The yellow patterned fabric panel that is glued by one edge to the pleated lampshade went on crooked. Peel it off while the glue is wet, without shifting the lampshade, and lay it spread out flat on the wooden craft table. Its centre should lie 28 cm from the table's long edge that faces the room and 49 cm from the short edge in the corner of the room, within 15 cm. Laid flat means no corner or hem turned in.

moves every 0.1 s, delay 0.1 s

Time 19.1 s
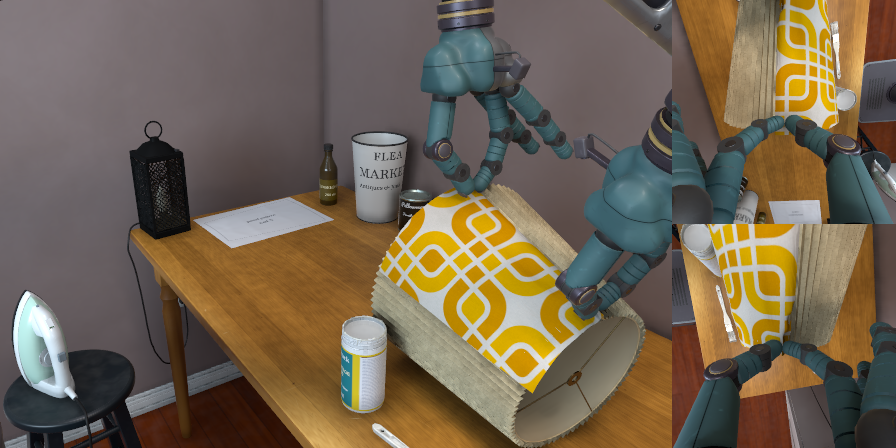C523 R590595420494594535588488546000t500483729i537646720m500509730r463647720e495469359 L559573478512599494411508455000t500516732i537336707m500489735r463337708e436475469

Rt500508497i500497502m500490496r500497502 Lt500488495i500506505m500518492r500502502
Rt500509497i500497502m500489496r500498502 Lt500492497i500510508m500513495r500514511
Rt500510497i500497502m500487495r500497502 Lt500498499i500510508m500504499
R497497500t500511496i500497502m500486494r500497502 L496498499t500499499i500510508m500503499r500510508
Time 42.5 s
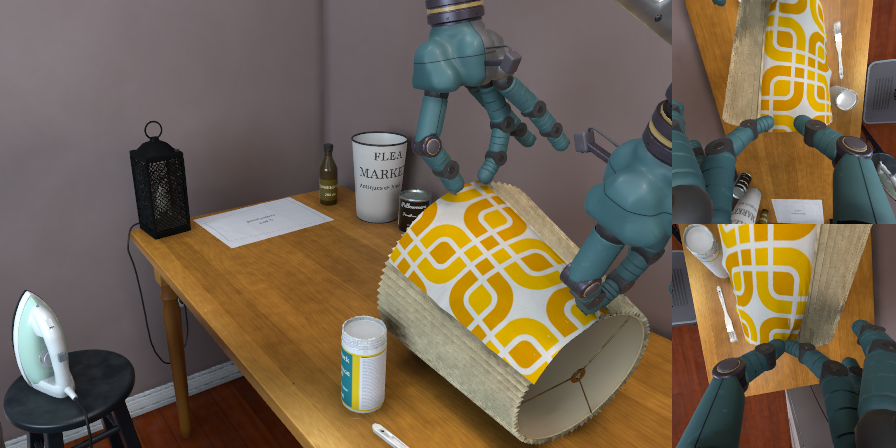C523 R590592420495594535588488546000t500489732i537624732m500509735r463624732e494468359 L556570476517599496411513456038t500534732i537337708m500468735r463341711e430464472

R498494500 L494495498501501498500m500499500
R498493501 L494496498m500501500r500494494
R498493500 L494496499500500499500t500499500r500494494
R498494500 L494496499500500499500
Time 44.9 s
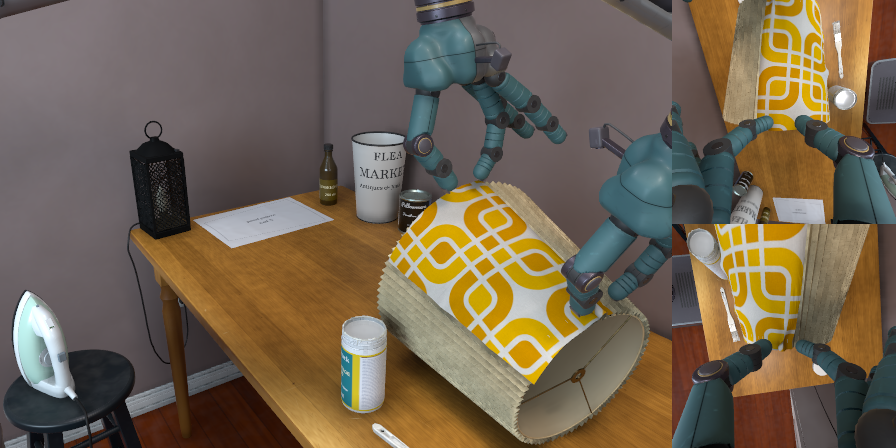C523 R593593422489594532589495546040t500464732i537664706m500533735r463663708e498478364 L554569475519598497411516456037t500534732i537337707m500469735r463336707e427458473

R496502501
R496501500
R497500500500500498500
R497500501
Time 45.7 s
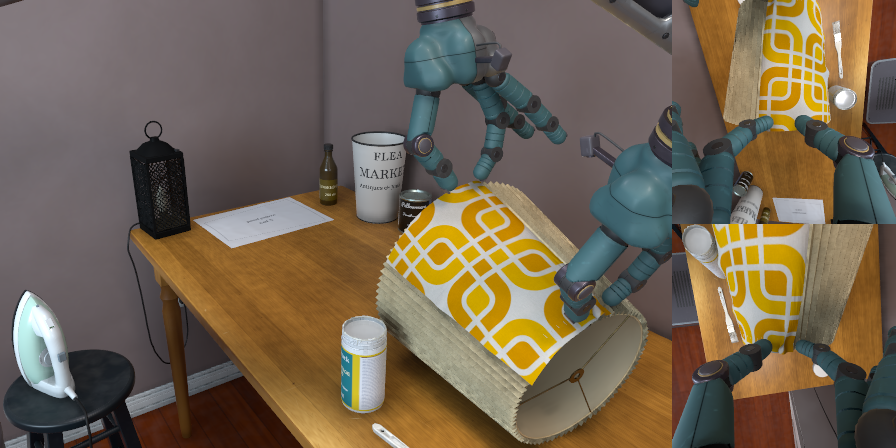C523 R591595422491594533589492546040t500465732i537664706m500533734r463663708e497476363 L554569475519598497411516456037t500534732i537337707m500469735r463336707e427458473

R492498497501499498500
R491498497501500497500
R492498497501500498500
R493497498501500499500
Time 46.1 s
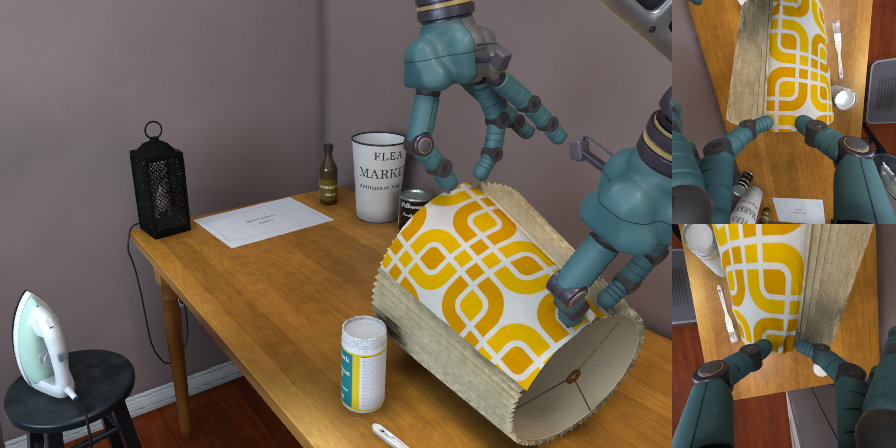C523 R588596420495594534588488546040t500465732i537664706m500533734r463663708e495469360 L554569475519598497411516456037t500534732i537337707m500469735r463336707e427458473

R496498499
hold
hold
hold
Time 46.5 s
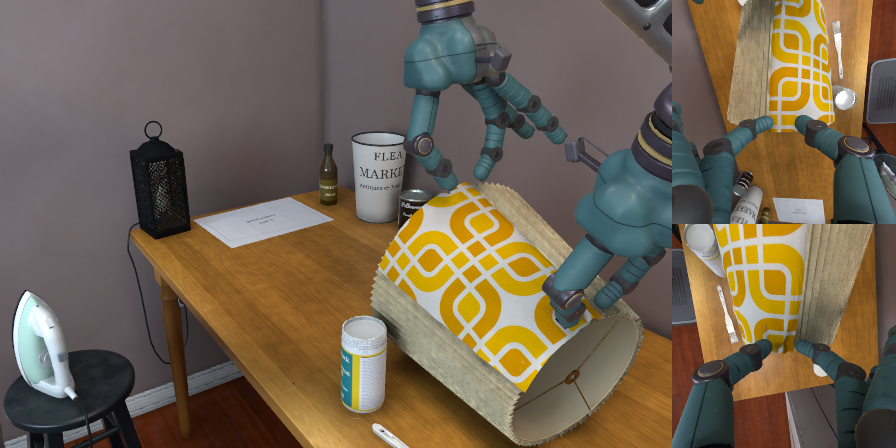C523 R588596420495593535588488546040t500465732i537664706m500533734r463663708e494467358 L554569475519598497411516456037t500534732i537337707m500469735r463336707e427458473

L499502500499499499500t500501500m500499500
L499506500499499498500
L498508502
R498498501499499500500 L497506503500500498500
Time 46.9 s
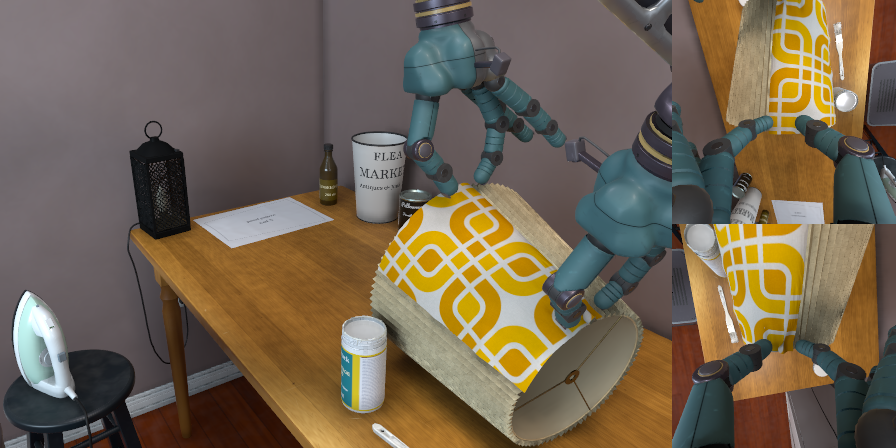C523 R588596420495593535588488546040t500465732i537664706m500533734r463663708e494467358 L554571475520598497412517456038t500534732i537337707m500468735r463336706e427458474

L497505504
R498498501 L497504504
R499499500500500501500 L497504503500500499500
L497504501
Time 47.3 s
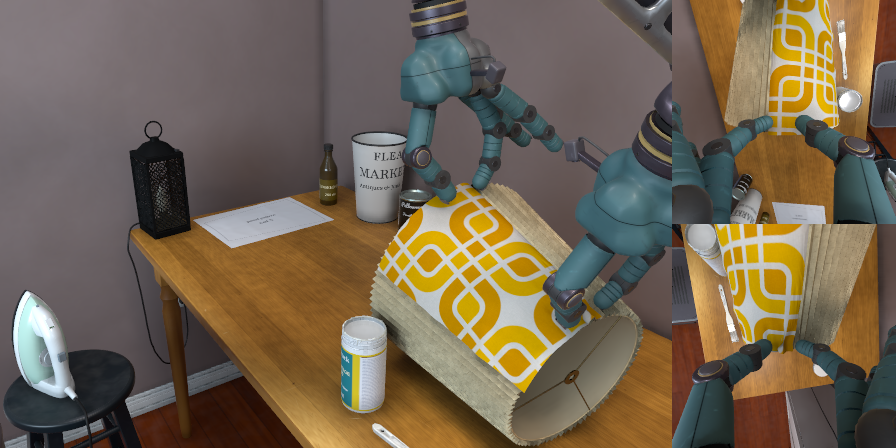C523 R588596420494594534588488547040t500465732i537664706m500533734r463663708e494467359 L554574476522598497412518456038t500535732i537337707m500468735r463336706e426458475

R498499500499499501500 L497502501501500499500
R498499500499499501500 L498500501
L498499501500500499500
hold
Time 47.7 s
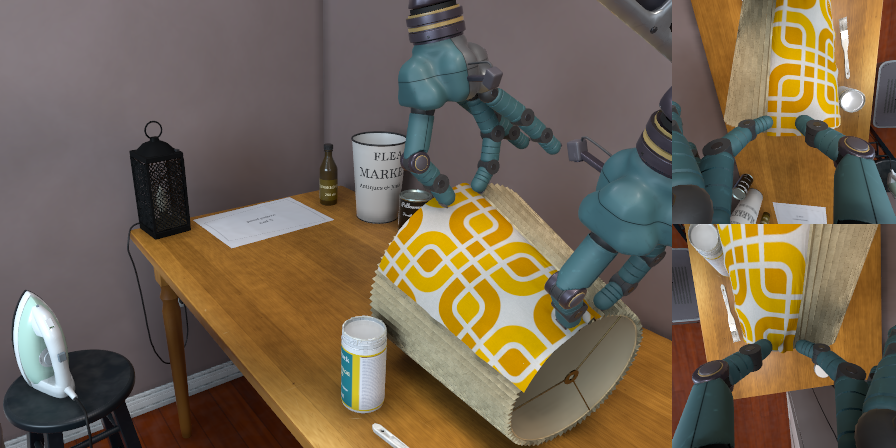C523 R588596420492594534587490548040t500465732i537664706m500533734r463663708e495470360 L554575477523597498412520456038t500535732i537337707m500468735r463336706e425458476

hold
R498498501
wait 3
L499498500
hold
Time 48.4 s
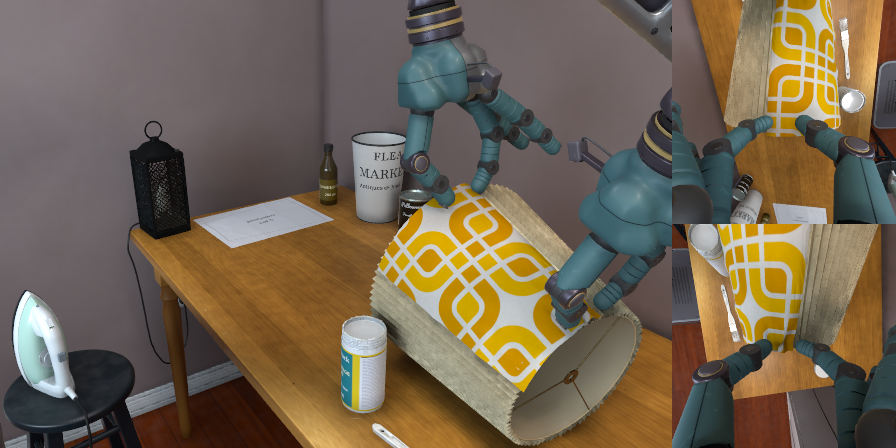C523 R588596420492594533587490548040t500465732i537664706m500533734r463663708e495470360 L554575477523597497413520456038t500535732i537337707m500468735r463336706e425458476

R498498500
hold
hold
L498499500501501499500
L498499500501501498500t500498500m500503500
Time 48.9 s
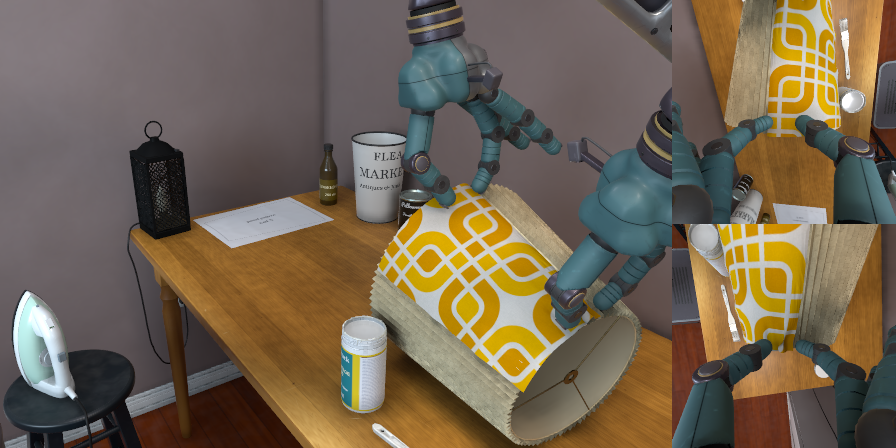C523 R588596420492594533587490548040t500465732i537664706m500533734r463663708e495470360 L554576477524597498412520456038t500535732i537337707m500468735r463336706e425457476

L499498500i500500501m500504499r500501501
L500496502500500500500t500491498i500506505m500514496r500504503
L501496502499500502500t500483494i500510508m500526490r500508507
L501497502499499502500t500476491i500512510m500534485r500511509
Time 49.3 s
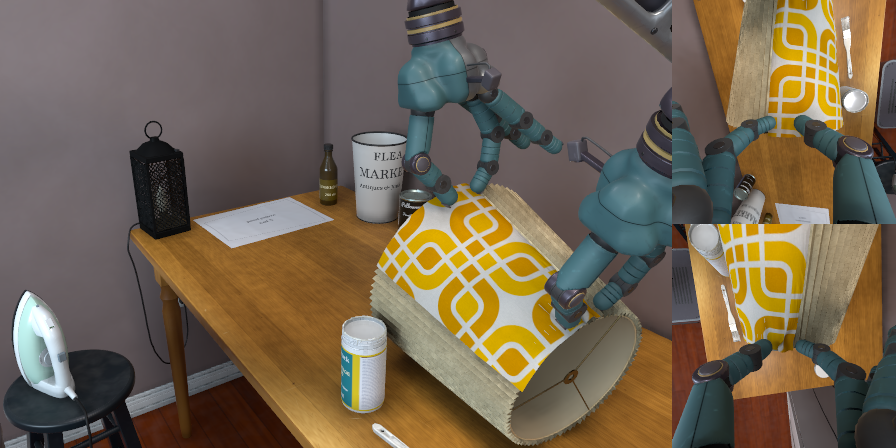C523 R588596420492594533587490548040t500465732i537664706m500533735r463663708e495470360 L555575477524597498412520457023t500530731i537345715m500478732r463340710e426458476

L501499502499499502500t500480493i500506505m500525490r500510508
L502497502499499502500t500489497i500504503m500510497r500510508
L502497502t500509505i500483486m500484509r500489491
L501498501499500501500t500505505m500487509
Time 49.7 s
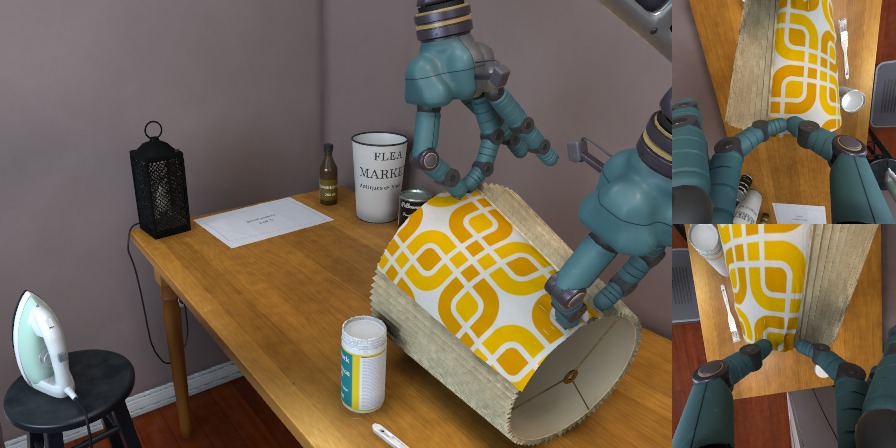C523 R588596420492594533587490548040t500465732i537664706m500533734r463663708e495470360 L556575478520598496412517455000t500518728i537352720m500493727r463348717e428463475

L501497502499499501500t500504504m500489507
L501496502499499502500t500499502m500499503
L501498502499499502500t500496501
L501498502499499502500t500495500m500504500
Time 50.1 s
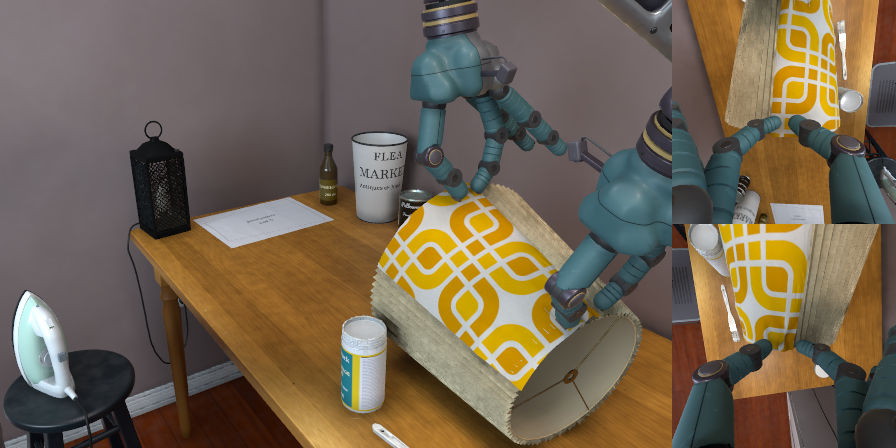C523 R588596420492594533587490548040t500465732i537664706m500533735r463663708e495470360 L557574478518598495412514454010t500522732i537336707m500483734r463336707e430466474

L501498502499499502500t500495500m500505500
L502498502t500494500m500505500
Lt500495500m500504500
L498498500t500495500m500504500
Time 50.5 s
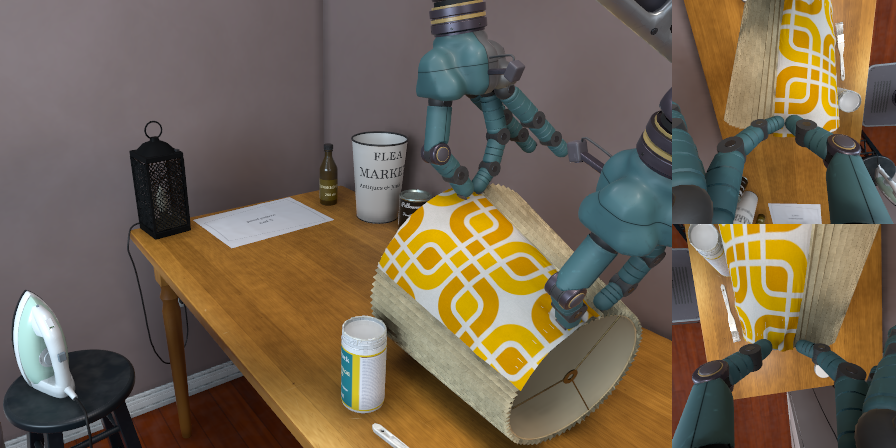C523 R588596420492594533587490548040t500465732i537664706m500533735r463663708e495470360 L559574479516599494412511453000t500516732i537336707m500489734r463336707e433471472

Lt500500499m500505500
L498497500
Rm500499500 L498497500t500494498i500501501m500508497r500501500
Lt500483493i500505504m500521489r500505504
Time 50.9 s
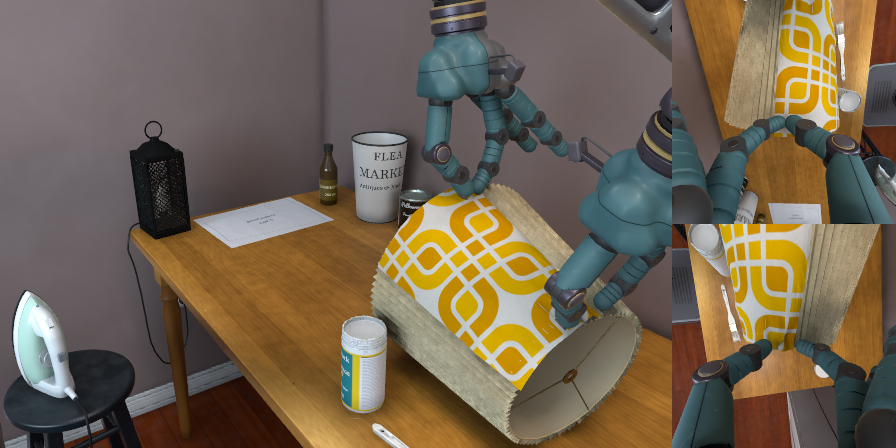C523 R588596420492594533587490548040t500465732i537664706m500533735r463663708e495470360 L559574479516599494412511453000t500517732i537336707m500492735r463336707e433471472

Lt500474488i500510508m500533480r500510508
Lt500474488i500511509m500534480r500510508
Lt500477490i500510508m500531483r500510508
R498496500 L498496500t500477489i500510507m500532482r500510507
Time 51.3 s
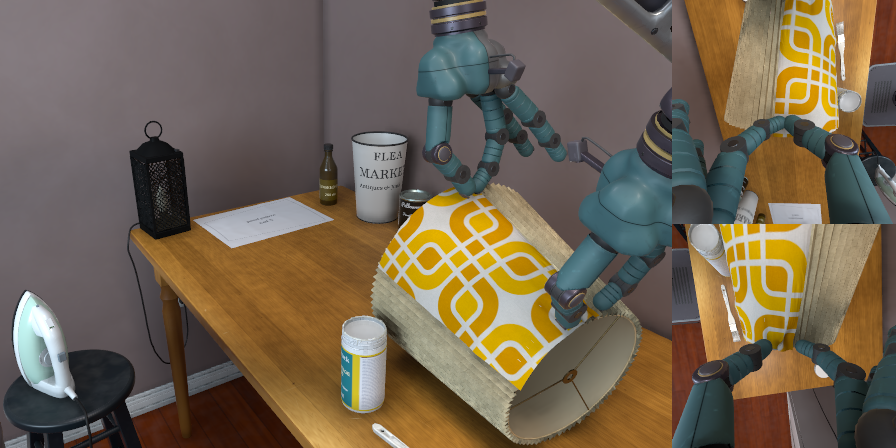C523 R588596420492594533587490548039t500465732i537664706m500532735r463663708e495470360 L559574479516599494412511453000t500513732i537346715m500492734r463346715e433471472

R498495500 L498494500i500509506m500532482r500509506
R498493500 L498492500t500488493i500501500m500519488r500501501
R498493500 L497492500t500507498i500488491m500495497r500489492
R498494501500501499500 L497494499501500500500t500518500i500482486m500478500r500483487
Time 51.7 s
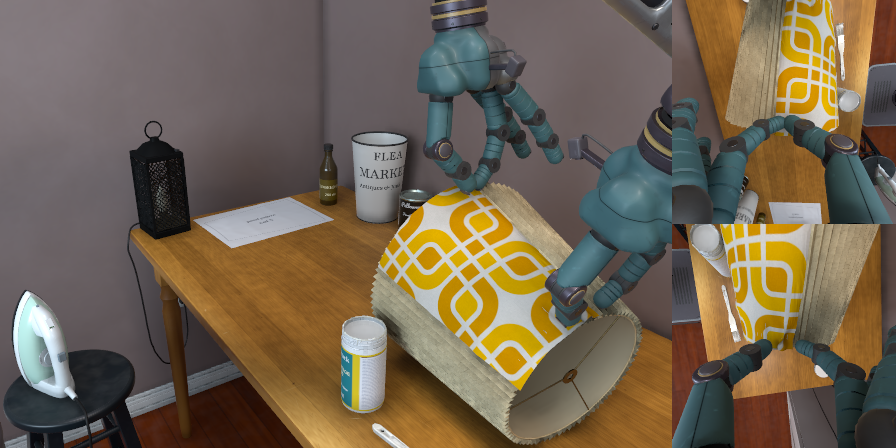C523 R588595420492594533587490548039t500465732i537664706m500532735r463663708e495469360 L559572479516599494412511453000t500513731i537353720m500491734r463353720e433471472

R497497501 L497497499502500500500t500520501i500485488m500476502r500485488
R496497501501501499500 L497498498503500501500t500517502m500481503
R495498500501501498500 L496498499504501501500r500497497
R495497500501502497500 L496498498505501502500
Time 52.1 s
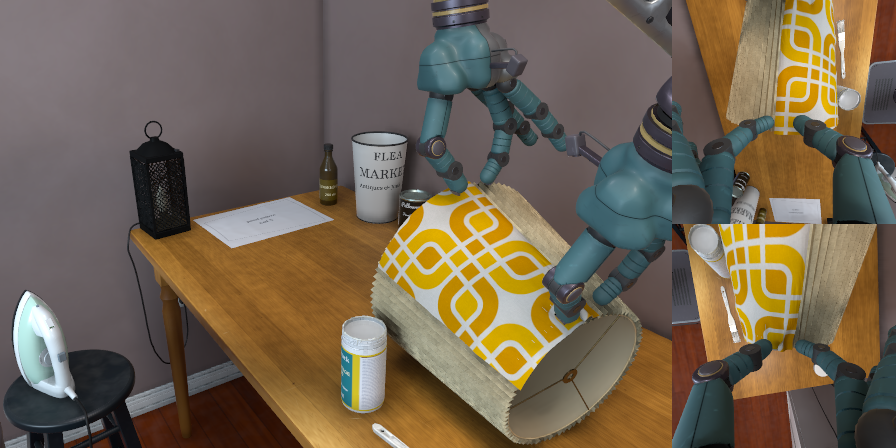C523 R587594420494594534588489546039t500465732i537664706m500532735r463663708e494467359 L558571478515599497412512453035t500532732i537337707m500469735r463336707e433469470

R494496500501502497500 L496498499506501502500t500501500
R495496501501502498500 L496498498506500502500
R495497501501501498500 L496499498506500502500
R496497501501501498500 L496499499506501502500
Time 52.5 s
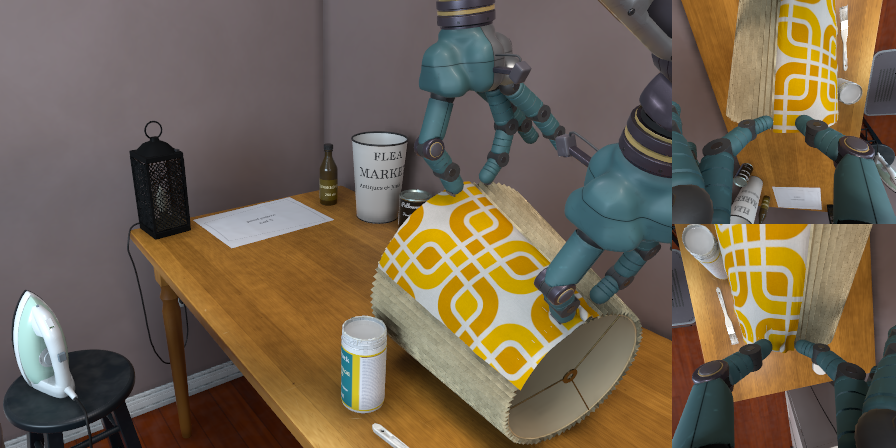C523 R586594420498593536589485544039t500465732i537664706m500532735r463663708e492462357 L557571478512599505412513455038t500535732i537336707m500468735r463336706e435469466

R496498500501501498500 L496498499505501501500
R496498500500501498500 L497497499504500501500
R496497500500501498500 L497498499503500501500
R497499501 L497501500
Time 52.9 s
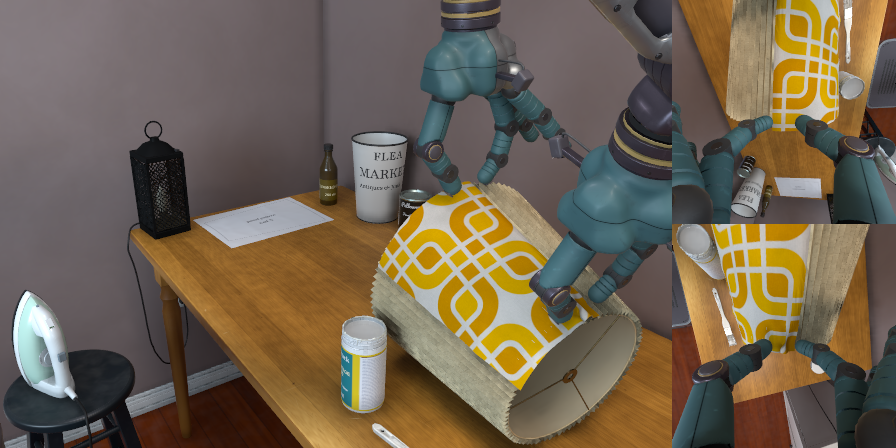C523 R585594420502593537589481542039t500465732i537664706m500532735r463663708e490458355 L557571478510599511411514457038t500535732i537336707m500468735r463336706e436469462

R497502501501501499500 L496503502
R497503502 L497505502
R497503502501500499500 L497504502500500499500
R498502501 L497503501
